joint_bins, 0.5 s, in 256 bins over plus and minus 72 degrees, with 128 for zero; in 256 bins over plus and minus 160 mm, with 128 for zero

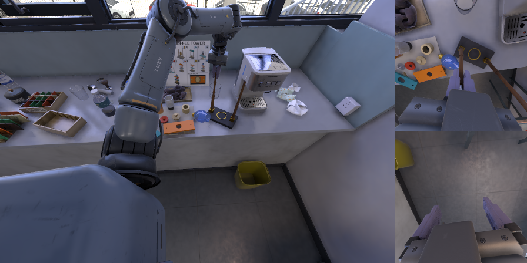R joints 17 0 3 83 -5 -100 3, 530 -256 947, 0 0 -100, 0 -100 0, 94. L joints -30 127 -10 59 -66 50 142, 386 738 1287, 0 1 -100, 90 -44 0, 11. Torso joints 594. Base. Head 81 55. Camera 172 71 1716, 9 57 -82, 99 -16 0

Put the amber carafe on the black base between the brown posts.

128 128 128 128 128 128 128 255 128 128 128 128 128 128 128 109 128 128 128 128 128 128
